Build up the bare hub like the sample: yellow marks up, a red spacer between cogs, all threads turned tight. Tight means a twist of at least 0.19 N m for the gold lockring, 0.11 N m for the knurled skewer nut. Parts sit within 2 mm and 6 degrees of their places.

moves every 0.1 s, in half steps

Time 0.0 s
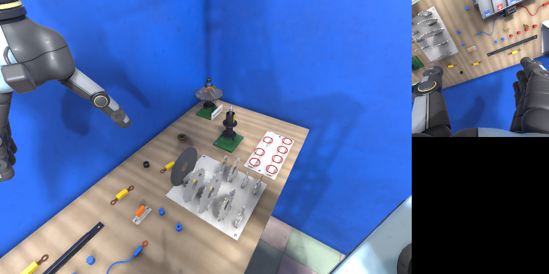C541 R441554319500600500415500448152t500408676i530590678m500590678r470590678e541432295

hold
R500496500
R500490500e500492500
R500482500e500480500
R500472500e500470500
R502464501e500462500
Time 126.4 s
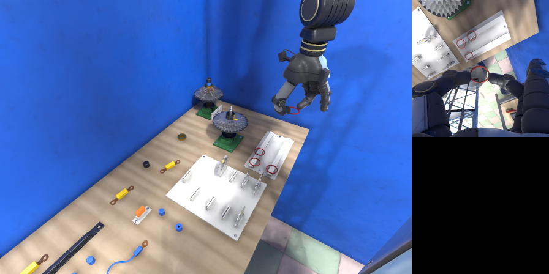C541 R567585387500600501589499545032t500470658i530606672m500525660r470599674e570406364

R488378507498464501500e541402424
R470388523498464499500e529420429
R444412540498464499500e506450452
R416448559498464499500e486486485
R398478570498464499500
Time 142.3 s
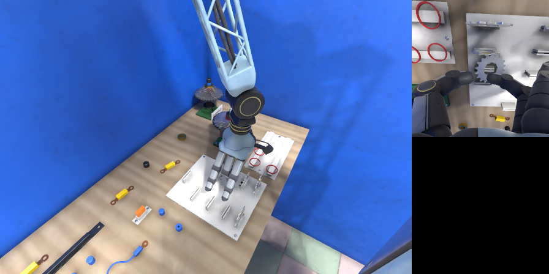C541 R524636369500600500443500418024t500475658i530622659m500523660r470620661e492458351

R500506500i500504496
R499518498r500505496
R499524498r500504496
R498522499r500502498
R500512500
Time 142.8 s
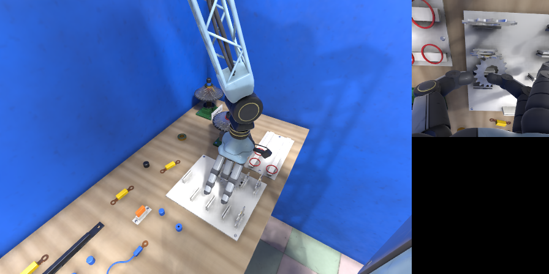C541 R524641369500600500443500418024t500475658i530622659m500523660r470625657e491462352

R500504500
hold
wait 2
R500504500
R500506500
R500508500
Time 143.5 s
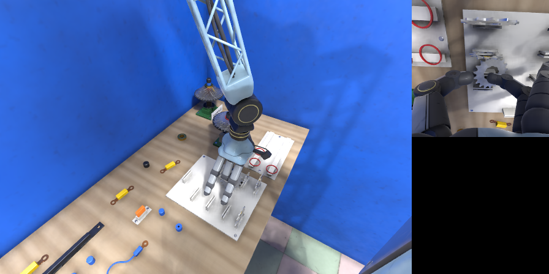C541 R524642369500600500443500418024t500475658i530622659m500523660r470625656e491463351

R500506500
R501506498
R500504500
R500500500
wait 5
Rt500501500i500503498m500499500
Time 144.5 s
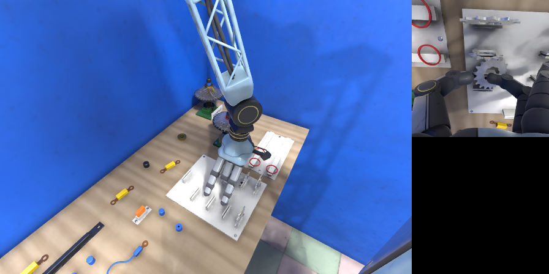C541 R524642369500600500443500418024t500475658i530622659m500522660r470625656e490464352

Rt500504500m500496500
Rt500505500
Rm500496500
Rt500504500m500496500
R500502500t500499500m500499500
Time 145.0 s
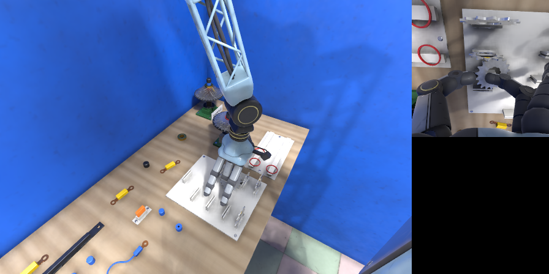C541 R524642369500600500443500418016t500479658i530624657m500519660r470625656e490464351

Rt500499499i500499501m500498499r500498502
Rt500501498i500493506m500495497r500493506
R502500501
R502500501t500503499i500492506m500495498r500493506
Ri500492506r500492506
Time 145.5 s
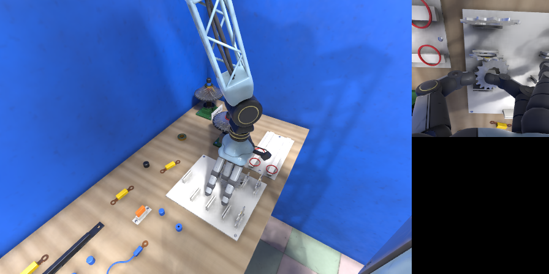C541 R524642369500600500443500418015t500479657i530618662m500518659r470619662e490464352

R500502500i500492506r500492506
Ri500492505r500492506
Ri500492505m500495498r500492505
Ri500492505r500493505
Ri500492505
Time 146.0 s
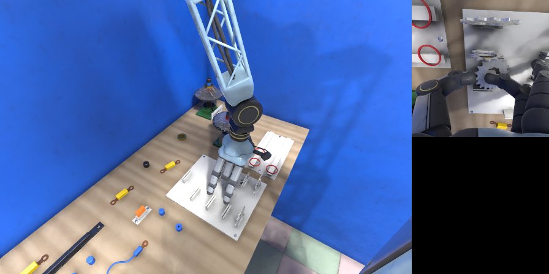C541 R524643369500600500443500418015t500479657i530606670m500518659r470607671e491464352

Ri500492505r500496502
Ri500493503r500502499
hold
R500500500i500497501r500499500
R500498500i500497501r500499500
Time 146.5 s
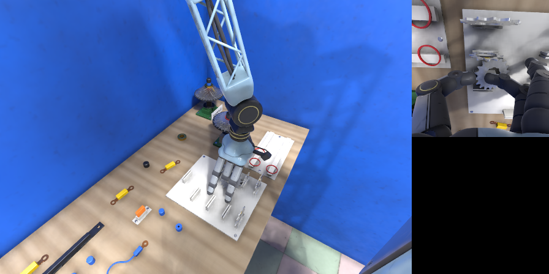C541 R524642369500600500443500418015t500479657i530597675m500518659r470607671e491464352

R500494500
R500490500r500496502
R500484500
R500480500m500494497r500494503
R500478500
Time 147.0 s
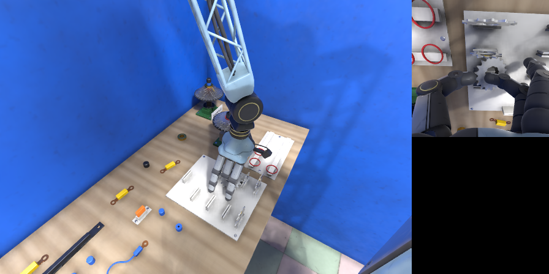C541 R524640369500600500443500418014t500480657i530595676m500518660r470601674e491461351

R500478500r500497501
R500478500r500497501
R500478500r500496501
R500480500
R501486498
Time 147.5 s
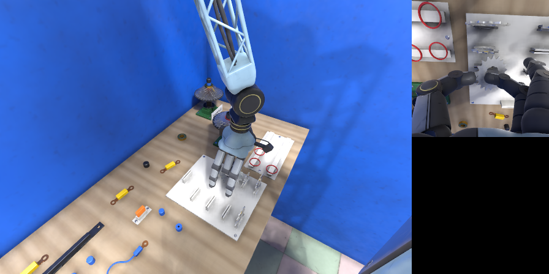C541 R524634369500600500443500418014t500480657i530595676m500517660r470595676e492455351

hold
hold
hold
R485496502498498499500
R470494504496496501500
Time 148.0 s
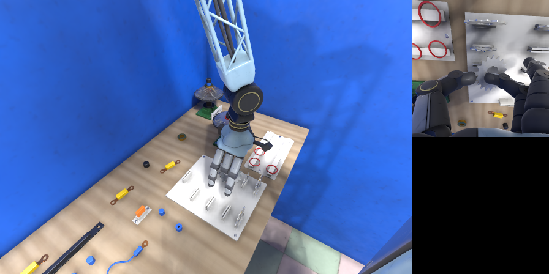C541 R522633369500600499444499417014t500480657i530595676m500517660r470594676e493454351

R465494504491496502500e546478534
R472498504486494504500e553484541
R471498508486492506500e539492530
R473498507486492506500e520500516
R465500506480488511500e494516500
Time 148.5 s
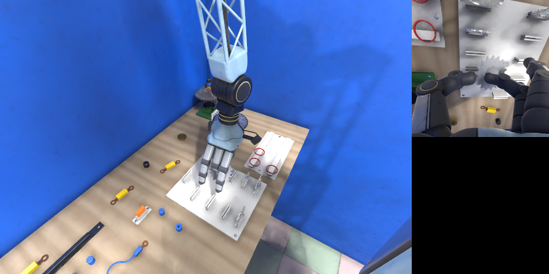C541 R514632370496599488450488415014t500480657i530595676m500517660r470594676e502450358

R456502508470484516500e484536497
R449502510466482515500
R445502509470480510500
R441502508479478500500
R440502507490478491500
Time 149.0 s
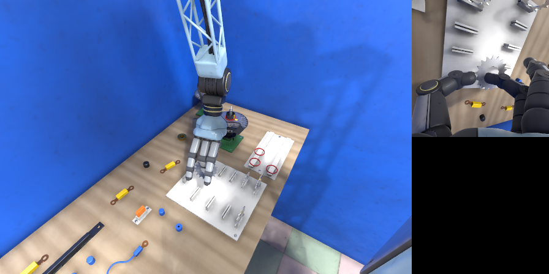C541 R500633372494593464466464413014t500480657i530595676m500517660r470594676e494461354

R438504507494478484500
R438506507496478484500
R442514506495482488500
R446520505495488494500
R461524505
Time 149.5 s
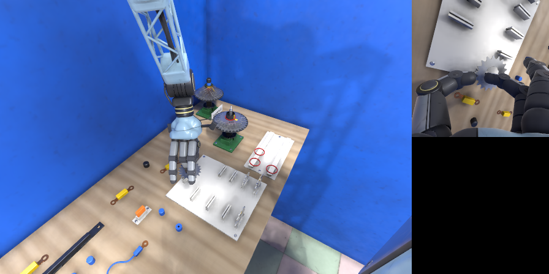C541 R485636373509591460476463410014t500480657i530595676m500517660r470594676e480473341

R480526503
R494520500
hold
hold
hold
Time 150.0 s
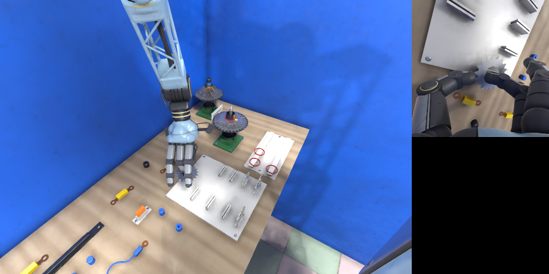C541 R483639373509591460476463410014t500480657i530595676m500517660r470594676e480477341

hold
R501502502498500499500t500502500m500493496
R501504502
R501506502499500498500
R499506502
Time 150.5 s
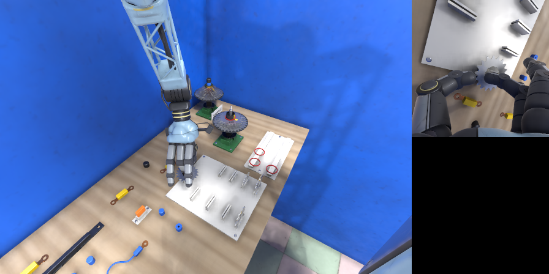C541 R483640374510591459476463410014t500479657i530595676m500517660r470594676e480478341

R500506500
R500506500
hold
R500502500
R500502500
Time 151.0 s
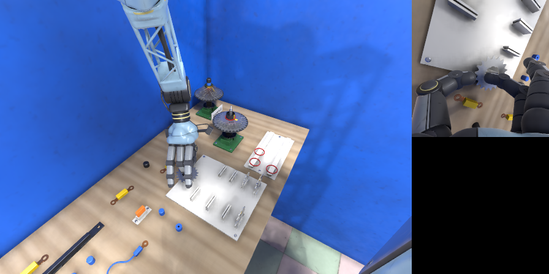C541 R483641374510591459476463410014t500479657i530595676m500517660r470594676e480480341

hold
hold
Rt500502500m500494496
Rt500501500m500497498
Rt500499500m500501500
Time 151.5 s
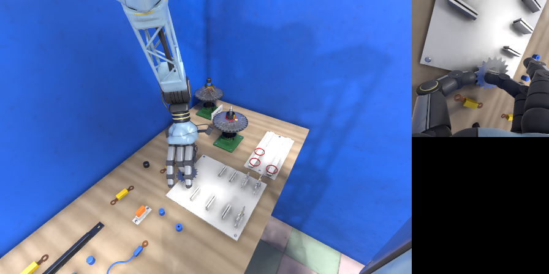C541 R483641374510591459476463410015t500479657i530595676m500517660r470594676e480480341

hold
Rt500499500m500501500
Rt500498500m500501500
Rt500497500i500502499m500503500r500502499
Rt500496500i500507497m500505500r500507497
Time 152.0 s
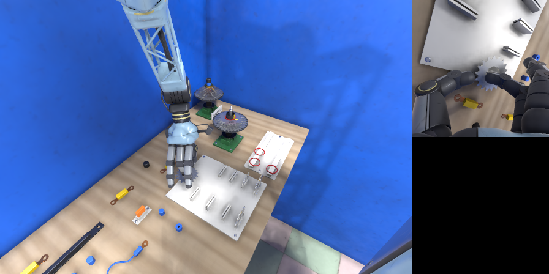C541 R483641374510591459476463410020t500477657i530596675m500520660r470595675e480480341

Ri500515492r500518490
Ri500517490r500520489
Ri500516490r500516490
Ri500513491r500512491
Ri500510492r500509493
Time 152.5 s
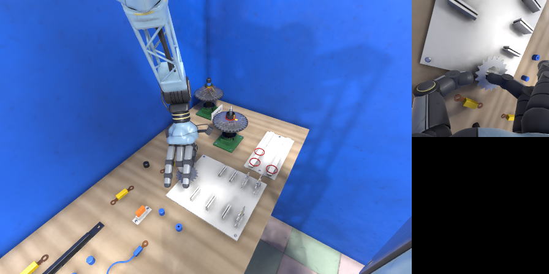C541 R483641374510591459476463410026t500474657i530618662m500523660r470619662e480480341

Ri500508494r500507494
hold
hold
R500498500r500504496
R499496502r500505496
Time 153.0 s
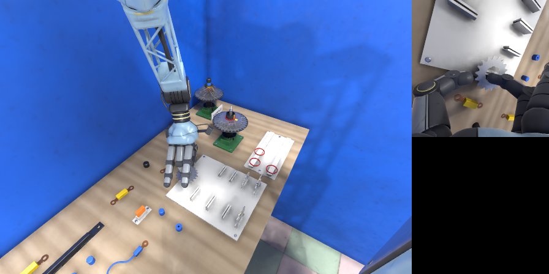C541 R483641374510591459476463410026t500474657i530625657m500523660r470621661e480480341

R501492504
R500488506
R500482508r500501499
R497476510
R498480508e506484508
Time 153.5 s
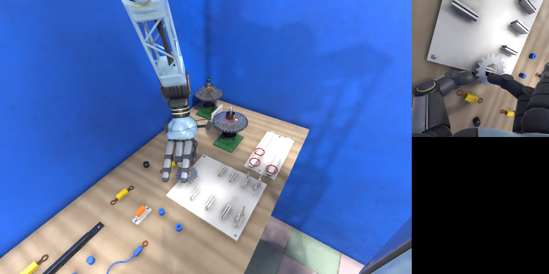C541 R483637376510591460476463410026t500474657i530624657m500523660r470625657e480477341

Re506492508
hold
hold
hold
hold
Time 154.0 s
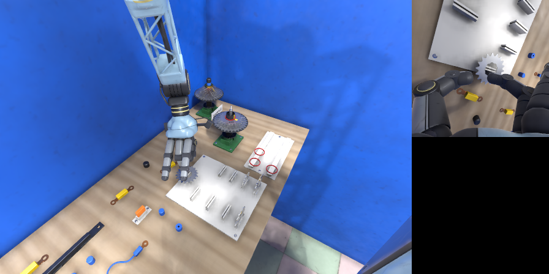C541 R483636376510591459476463410026t500474657i530624657m500523660r470625657e480476342

R500488500
R500478500
R500472500
R502478501
hold
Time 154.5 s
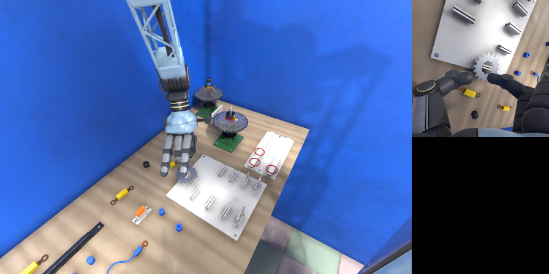C541 R483631376510591460476463410026t500474657i530624657m500523660r470624657e480472341

R500496500
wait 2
Rt500500501
Rt500492508m500508507
Rt500474519m500528518
Rt500449520m500552519
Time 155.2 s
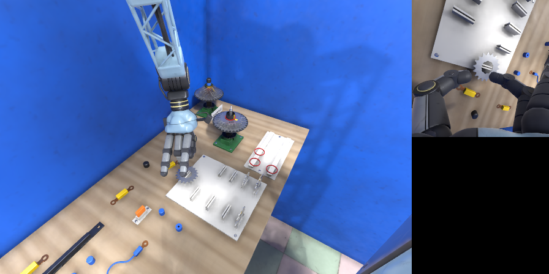C541 R483631376510591459476463410043t500466666i530624657m500533668r470624657e480472341

Rt500444511m500557510
Rt500460502
Rt500479497m500519497
Rt500489497
hold
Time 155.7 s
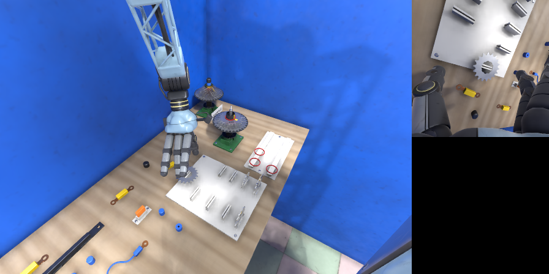C541 R483631376510591459476463410152t500411677i530624657m500590678r470624657e480472341

Rt500499499m500499500
Rt500504500m500495500
Rt500508500m500492500
Rt500510499m500490499
Rt500510499m500490499
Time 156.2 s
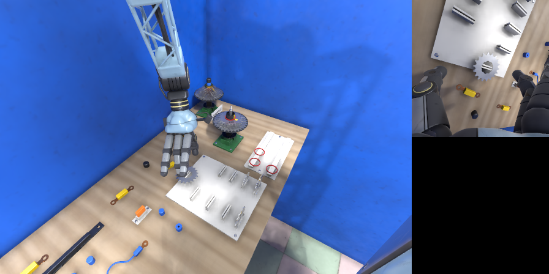C541 R483631376510591459476463410138t500418676i530624657m500579678r470624657e480472341

Rt500509499m500490499
Rt500507500m500490500
Rt500506500m500489500
Rt500506500m500489501
Rt500507499m500488500
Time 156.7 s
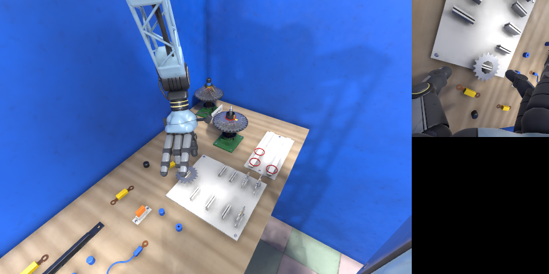C541 R483631376510591459476463410112t500428676i530624657m500563678r470624657e480472341

Rt500508500m500495500
Rt500508500m500495500
Rt500508500m500496500
Rt500509500
Rt500499500m500495500
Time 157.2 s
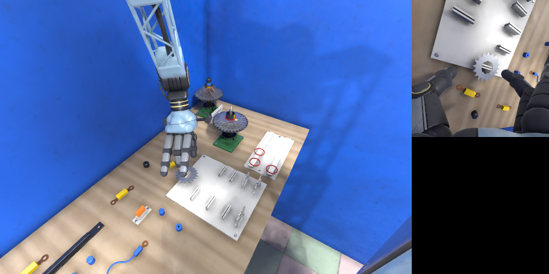C541 R483631376510591459476463410093t500439676i530624657m500556678r470624657e480472341

Rt500507500i500497502m500483499r500497503
Rt500499500i500500499m500499500r500500499
Rt500504500i500501499m500504500r500501499
Rt500503500m500508501r500502498
Rm500504500
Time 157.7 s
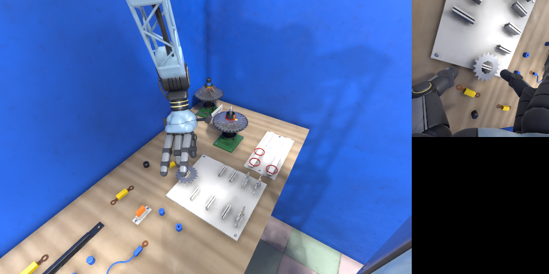C541 R483631376510591459476463410089t500442676i530625657m500554678r470625657e480472341

hold
hold
R501496488511510499500
R503494476523520499500
R503490470535532500500
R502492471541536504500
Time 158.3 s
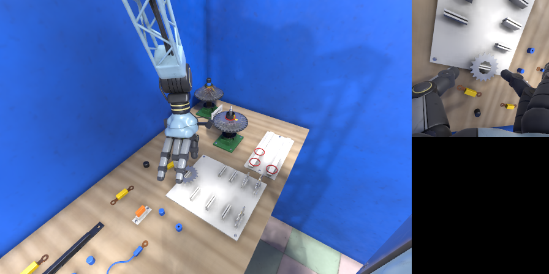C541 R483631372505596472464475410088t500443676i530625657m500555678r470625657e477464336

R504492478538536507500
R504494480530534511500
R503496484524530511500
R503496488514522510500e561460562
R503496490507514510500e548476550
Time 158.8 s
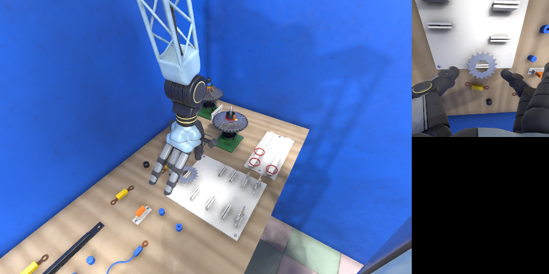C541 R484629368494600497440493420088t500443676i530625657m500555678r470625657e486448342

R502498494505512510500e529488529
R502500492503512509500
R502498494503512509500
R502498494505510510500
R499498496505510510500e454514451
